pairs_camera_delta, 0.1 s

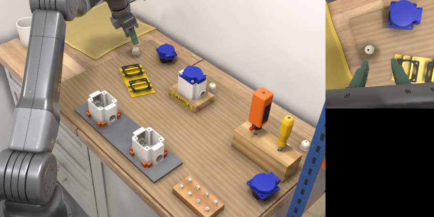R -113 -257 1593, 22 59 77, 51 61 -61, 44. Base. Camera 991, 1 -74 -67

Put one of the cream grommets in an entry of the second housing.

position x=+7 y=-14 z=+35 rotation rx=+0.5 ry=-4.3 rz=-8.2 | base forward=+0 left=+0 turn_left=+0.0
